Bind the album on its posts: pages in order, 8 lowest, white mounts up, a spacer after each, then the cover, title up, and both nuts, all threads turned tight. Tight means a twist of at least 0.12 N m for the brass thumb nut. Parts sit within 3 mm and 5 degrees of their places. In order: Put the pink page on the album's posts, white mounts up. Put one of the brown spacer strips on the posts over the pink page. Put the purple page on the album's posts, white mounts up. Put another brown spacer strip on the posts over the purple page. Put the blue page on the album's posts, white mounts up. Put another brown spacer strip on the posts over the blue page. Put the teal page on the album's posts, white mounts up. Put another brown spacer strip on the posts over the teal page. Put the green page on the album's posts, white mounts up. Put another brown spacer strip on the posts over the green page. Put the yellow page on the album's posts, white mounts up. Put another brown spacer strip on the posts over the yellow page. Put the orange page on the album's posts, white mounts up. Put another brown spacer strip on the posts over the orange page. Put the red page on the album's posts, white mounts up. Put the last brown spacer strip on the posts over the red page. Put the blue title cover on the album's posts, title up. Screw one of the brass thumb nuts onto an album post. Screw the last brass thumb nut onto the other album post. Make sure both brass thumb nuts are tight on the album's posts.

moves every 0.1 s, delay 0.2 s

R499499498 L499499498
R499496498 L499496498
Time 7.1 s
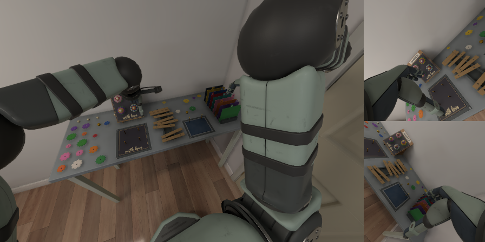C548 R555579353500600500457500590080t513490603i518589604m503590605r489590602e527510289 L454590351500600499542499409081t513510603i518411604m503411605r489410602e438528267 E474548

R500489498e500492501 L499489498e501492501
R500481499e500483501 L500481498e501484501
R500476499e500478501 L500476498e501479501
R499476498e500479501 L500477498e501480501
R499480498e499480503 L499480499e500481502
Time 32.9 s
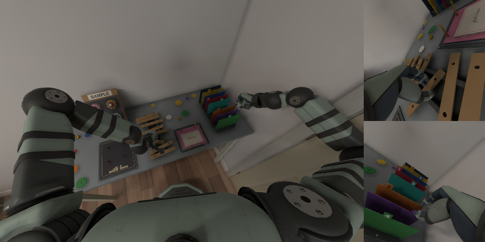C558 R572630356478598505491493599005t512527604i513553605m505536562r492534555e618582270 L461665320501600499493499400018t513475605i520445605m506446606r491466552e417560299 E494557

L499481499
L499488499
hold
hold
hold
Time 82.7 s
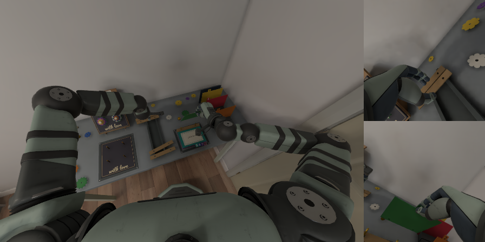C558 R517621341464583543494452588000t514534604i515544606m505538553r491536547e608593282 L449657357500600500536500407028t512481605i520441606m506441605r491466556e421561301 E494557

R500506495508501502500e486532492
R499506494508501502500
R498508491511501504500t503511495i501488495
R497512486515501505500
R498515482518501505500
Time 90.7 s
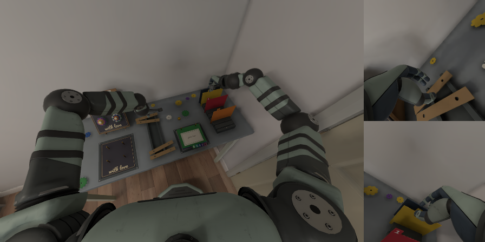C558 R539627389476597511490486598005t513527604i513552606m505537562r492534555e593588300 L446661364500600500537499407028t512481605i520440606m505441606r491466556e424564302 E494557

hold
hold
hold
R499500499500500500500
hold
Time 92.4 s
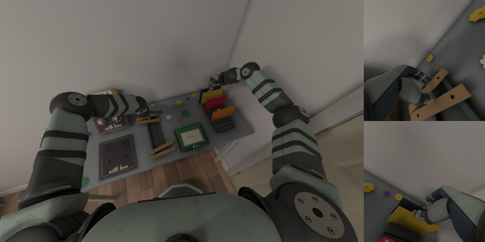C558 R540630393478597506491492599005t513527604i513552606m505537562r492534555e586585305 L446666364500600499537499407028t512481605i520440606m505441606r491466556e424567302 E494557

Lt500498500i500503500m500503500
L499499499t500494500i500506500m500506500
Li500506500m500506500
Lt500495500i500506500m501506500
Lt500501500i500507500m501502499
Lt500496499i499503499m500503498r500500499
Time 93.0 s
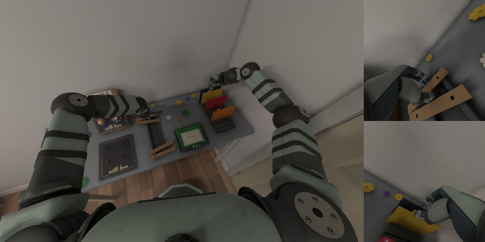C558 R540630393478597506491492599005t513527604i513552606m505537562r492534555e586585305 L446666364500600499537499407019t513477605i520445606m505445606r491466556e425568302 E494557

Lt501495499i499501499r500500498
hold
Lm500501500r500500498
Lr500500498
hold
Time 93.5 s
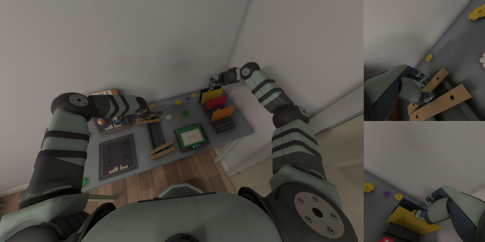C558 R540630393478597506491492599005t513527604i513552606m505537562r492534555e586585305 L446666364500600499537499407018t513477605i520447606m505447605r491466554e425568302 E494557

hold
L500497499
L500490499
L499482499
L499479498
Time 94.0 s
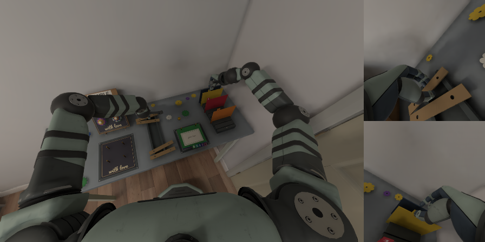C558 R540630393478597506491492599005t513527604i513552606m505537562r492534555e586585305 L446665364500600499537499407018t513477605i520446606m505446606r491466552e425568302 E494557

L500481498
L500488499
hold
hold
hold
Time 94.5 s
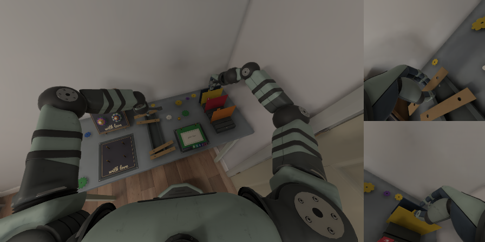C558 R540630393478597506491492599005t513527604i513552606m505537562r492534555e586585305 L446657364500600499537499407018t513477605i520446606m505446606r491466552e423561301 E494557

R500503498 L510498495e505503502
R500508498t500502500i500498500 L523496491500501500500e512502504
R500512498499500500500t500505500i501494500 L537494488499502500500e521501506
R500512498 L546492486e529500507
R500507498t500505500i501494500 L552492484499502500500e535500507
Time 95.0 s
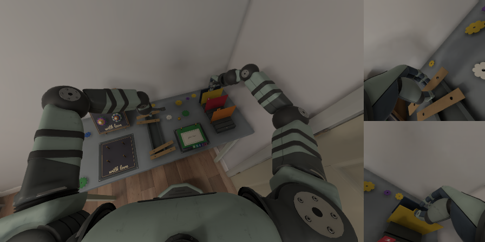C558 R541632393478597506491492599004t513527605i513551606m505537562r492534555e587585305 L452656362500600499536499407018t513477605i520446606m505446606r491466552e425561302 E494557

R500503498t500505500i501494500 L553493483e538500505
Rt500505500 L552493484499502500500e539503504
Rt500503500i500497499 L551493484
Rt500505498i500494498m500500499 L552494484499502500500
R499499499t501510496i501491497m500500497r500500498 L553495484
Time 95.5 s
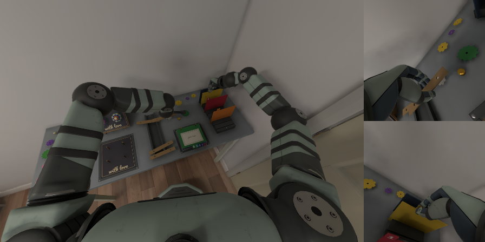C558 R540635392478597505491493599000t513533605i514544606m505537562r492534555e586587304 L479653354500600497533497405018t513477605i520446606m505446606r491466552e442561304 E494557

R499496499t502513495i502490496 L551497484499502500500t499496498r500500499
R499492499t502513495m500500497r500500497 L548500485
R499483499t502512495m500500497 L539504488500501500500
R499476499r500500498 L527506490500501500500
R498476499t501510496i501489495m500500497r500500498 L513504494
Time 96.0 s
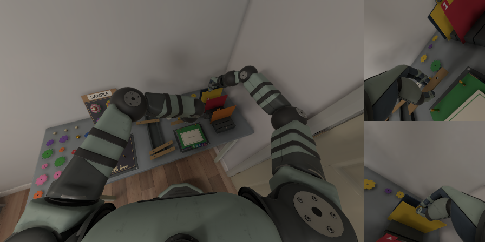C558 R540633392478597505491493599000t513534604i515543606m505537559r492534553e585586305 L505652347500600496530496405018t512477604i520446606m505446606r491466551e463563302 E494557

R498481499
R498489499t502510496m500500498r500500498
Rm500500498r500500498 Lt501496500
hold
hold
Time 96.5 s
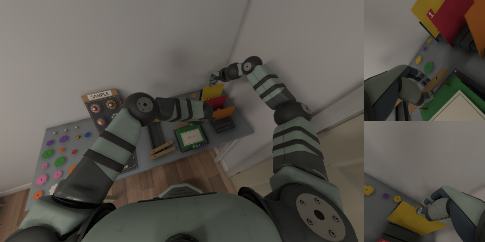C558 R540625393478597505491493599000t512534604i514543605m505537555r492534550e585581306 L510653345500600496529496404018t512477604i520446606m505446606r491466551e471566300 E494557

Rt502511496i502490496m500501498r500501499
L499499499
R498499498
hold
R499499498r500501499
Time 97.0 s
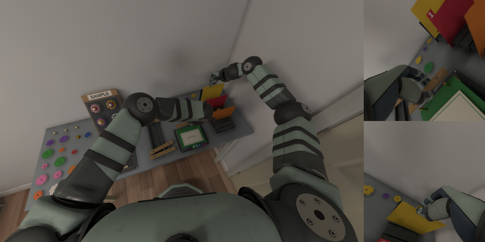C558 R540625393478597505491493599000t513534604i515543605m505538552r492535548e585581306 L510653345500600496529496404018t512477604i520446606m505446606r491466551e470566300 E494557

hold
hold
R499499498 L499499496501500500500
L500500493502500501500
L501501491
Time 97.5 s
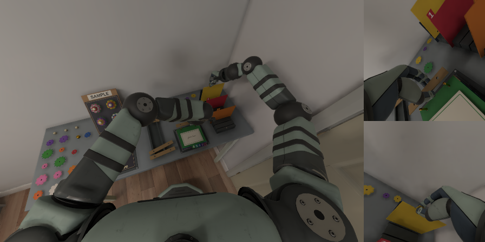C558 R540625393478597505491493599000t513534604i515543605m505538552r492536547e585581306 L510653345500600496529496404018t512477605i520446606m505446606r491466551e470566300 E494557

L501503491501499501500
L500503494
L500504497
L499504499
L499504499
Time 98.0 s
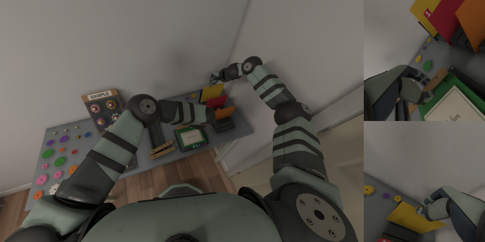C558 R540625393478597505491493599000t513534604i515543605m505538552r492536547e585581306 L511655342498600498530499405018t512477605i520446606m505446606r491466551e472566300 E494557

L499503499
L499502499
hold
hold
hold
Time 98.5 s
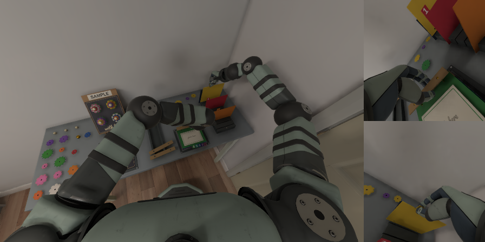C558 R540625393478597505491493599000t513534604i515543605m505538552r492536547e585581306 L511657342498600498530499405018t512477605i520446606m505446606r491466551e473568299 E494557

L499503498e499508501
L499507498501500500500t501497499
R498499498 L499509499t500499500i500501500m500501500
R497498498 L499506499501500501500t500501500i500499500m500499500
R492498496 L499503498
R487497494501500499500t503511496 Lt500501500i500499500m500499500
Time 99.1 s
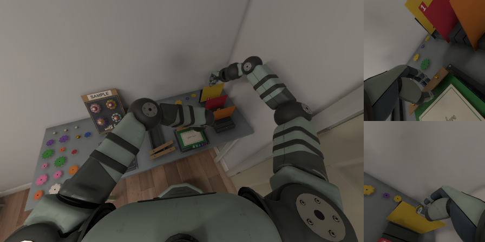C558 R540625393478597505491493599000t513534604i515543605m505538552r492536547e585581306 L511659342498600499530499405018t513477604i520446606m505446606r491466551e473571299 E494557

R480496491 L499498499t500501500i500498500m500498500
R474495489502501499500e492505503 L498494499
R466494486502501499500e490506504 L494485500500501499500t500504500i500495500m500495500r500500501e490492505
R460494484502500499500e485504507 L488477501t500503500r500500502e482486508
R454493482502500498500e480501509 L472478504500502500500t500502500r500500503
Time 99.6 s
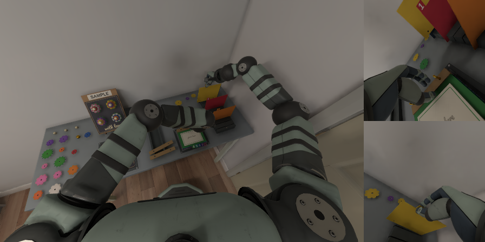C558 R532623390479598507492491599000t513534604i515543605m505538552r492536547e584582306 L511660342497600499530500405022t512478605i520444606m505444606r491466551e473571299 E494557

R451493480502501498500e475501510 L457483507501503500500r500500503
R451493478503501499500 L449492509500504499500
R457495475505500501500 L447500509500504499500
R475499468510500503500 L446505509500503499500
R493504462515500505500e527522486 L446507509500503500500
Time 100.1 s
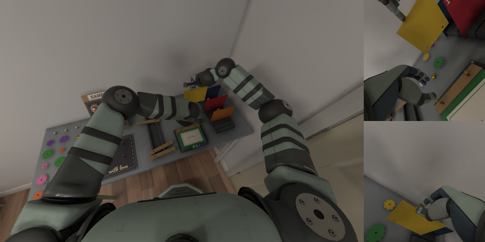C558 R509621381482598511492488599000t513534604i515543605m505538552r492536547e574583311 L496651345498600499526500403029t512481605i520440606m505440606r491466555e455562304 E494557

R504506459518500506500e537526478 L447509509500504500500
R506507460518500506500 L449510509500504500500
R503505469514500505500 L460508507
R501504479509500503500 L474506504500501500500
R500502485506500502500 L482504503500501499500
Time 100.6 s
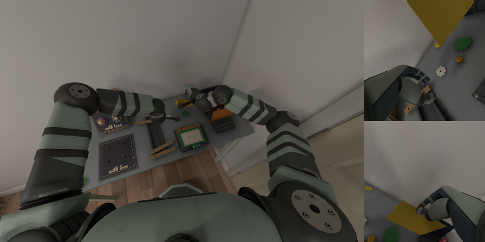C558 R504622364474590535495462592000t513534604i515543605m505538552r492536547e585592303 L468655351499600499520500402029t512481605i520440606m505440606r491466555e430560303 E494557

R501502486506500502500 L484504503500501499500
R499502485506499503500 L483504502500501500500
R500502485506500503500 L483503502500501500500
R498502485506500504500 L487502501
R498503487505500503500 L490502501500501500500
